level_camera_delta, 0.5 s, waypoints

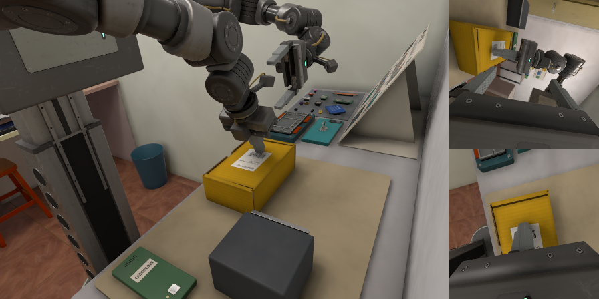R 48 315 571, 25 90 35, 82 0 -57, 0. L 104 194 651, -60 26 -76, -15 -97 -21, 110. Base. Camera 404, -5 48 88, 99 11 0

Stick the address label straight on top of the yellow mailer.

R474446463500500501546 L501500500 B500500500
